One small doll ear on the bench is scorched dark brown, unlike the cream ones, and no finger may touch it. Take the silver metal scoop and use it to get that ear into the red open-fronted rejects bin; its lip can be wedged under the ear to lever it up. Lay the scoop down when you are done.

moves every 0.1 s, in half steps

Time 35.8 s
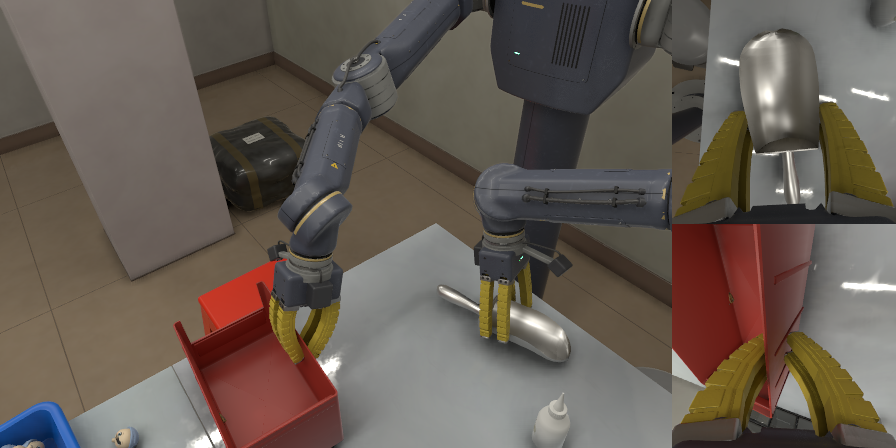C540 R472671376482594470585531543002e504610477 L560687400508595471441482421083e625601375

R502510496
hold
hold
hold
R500500500502500501540 L500500500500500500521
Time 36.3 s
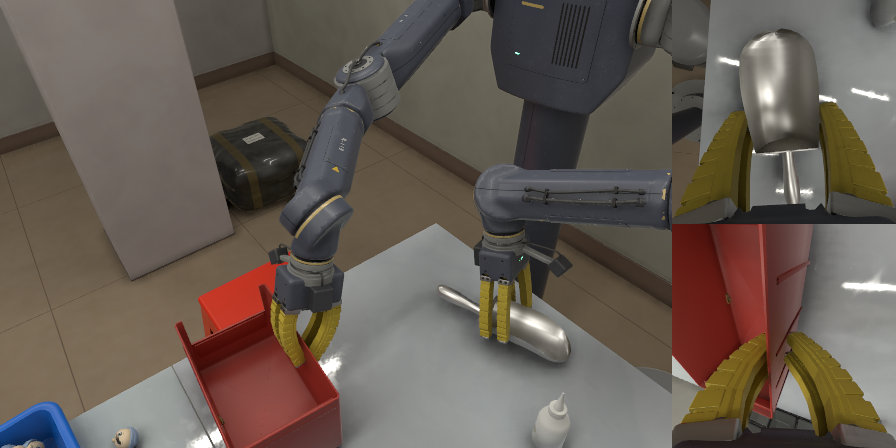C540 R472672375482593470585531543002e505610477 L560687400508595471441482421083e625601375

R500500500502500501540
R500500500500500500540
R499500502500500500540
R500502500500500500528
R501500498
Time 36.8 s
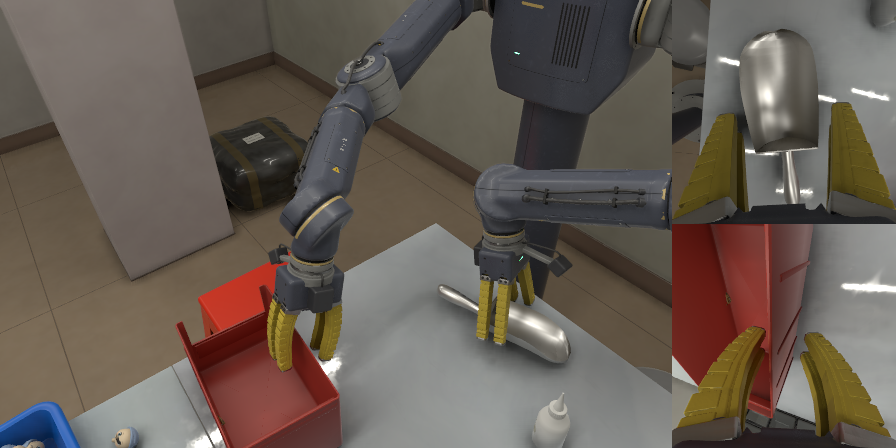C540 R472672375481594470585531544049e506610476 L560687400508595471441482421106e625601375

hold
hold
R500498500 L500496500
R500492500 L500488500
R499480502 L500474500
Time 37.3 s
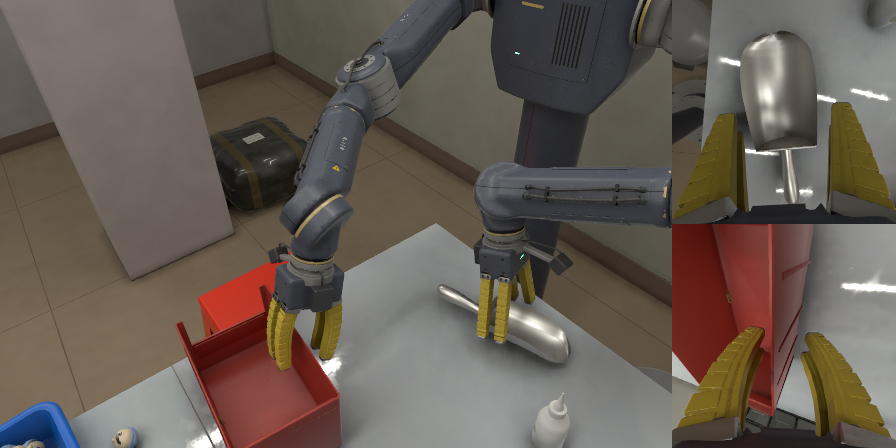C540 R472671375481594470585531544051e506610476 L560685400508595471441481421106e625600375

R501466503 L500460500
R501452503 L503444499
R502440501 L505430498
R503434504e482472508 L515424492
R506430506 L527422488
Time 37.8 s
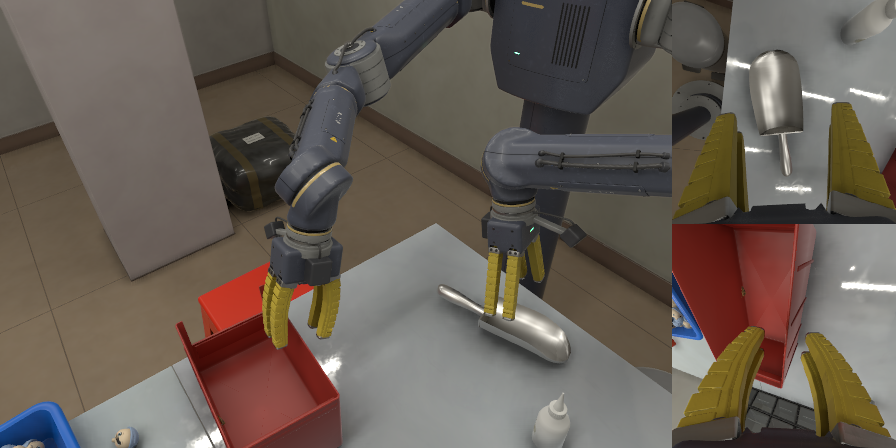C540 R473657376481594470585531543051e501604478 L562669399508595471441481422106e628590374

R512426511 L541426484
R520420518 L549430481
R522430523 L544444483
R519448519 L531462485
R512470511 L516480491
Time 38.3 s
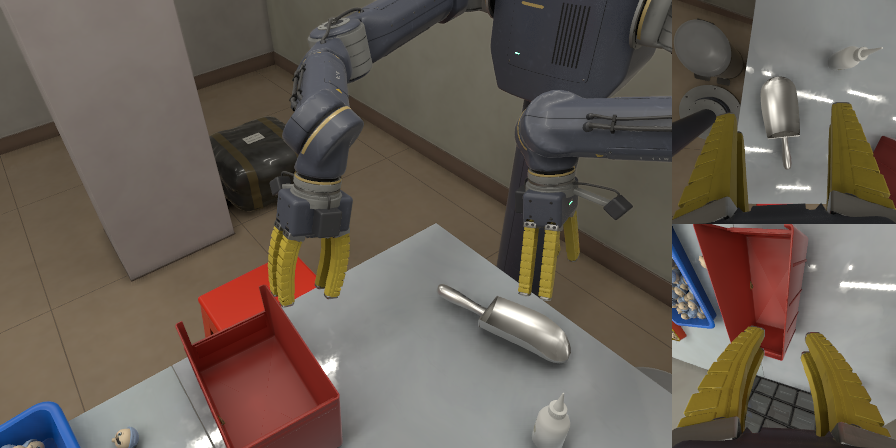C540 R477641380481593470584531543051e494595484 L572655395508595471441481422106e641579372

hold
L502498501
hold
R500500500
hold
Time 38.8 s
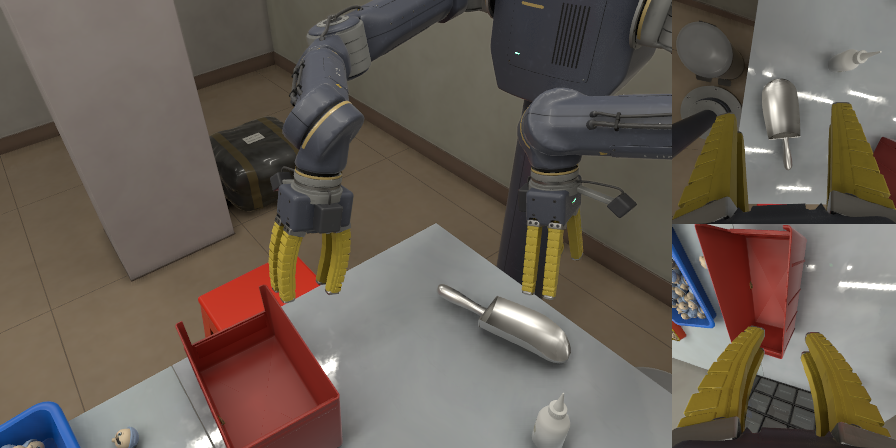C540 R478640381481594470585531544051e493594484 L573654394508595471441482421106e642578372

hold
hold
hold
hold
hold
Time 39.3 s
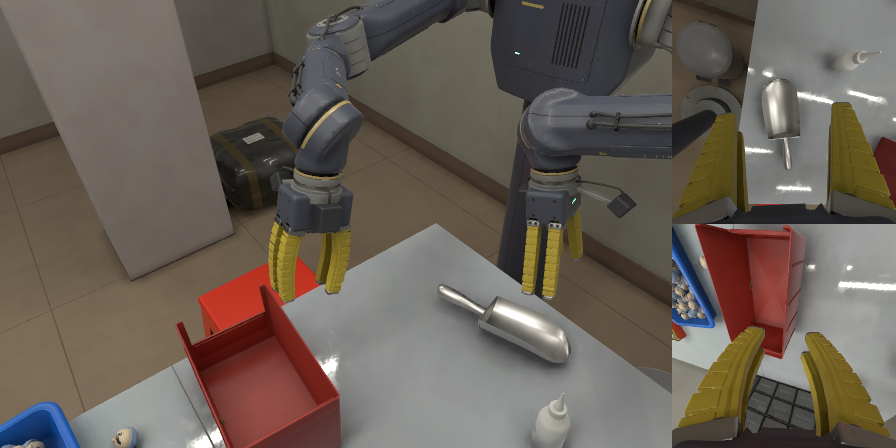C540 R478640381481594470585531544051e493594484 L572654394508595471441482421106e642578372

done
